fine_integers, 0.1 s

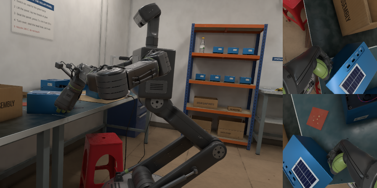R 457 -64 755, 28 81 -52, 40 -59 -70, 0, tips 21 44 80, 17 48 125, 6 43 75, -10 40 66, -22 39 60. L 458 85 761, 31 -80 -52, -39 -60 70, 0, tips 21 -44 80, 17 -48 125, 6 -44 74, -10 -40 66, -23 -39 60. Base. Camera 285 1100 965, -20 -97 -12, -98 19 7
45657,-6416,75511,-21505,-3016,-5521,0,2075,4393,8045,1742,4847,12478,599,4346,7454,-990,3986,6644,-2228,3884,5959,45801,8489,76106,21524,-2696,5801,0,2118,-4414,8037,1713,-4805,12461,583,-4371,7430,-1028,-4017,6578,-2250,-3870,5974,0,0,0

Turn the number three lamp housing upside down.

45630,-5800,75583,-21483,-3044,-5525,0,2102,4447,8069,1644,4828,12472,593,4325,7459,-973,3944,6712,-2220,3900,5974,45772,7899,76109,21487,-2723,5792,0,2179,-4405,8081,1739,-4792,12422,568,-4349,7388,-1029,-4002,6632,-2248,-3871,5967,5,-5,2
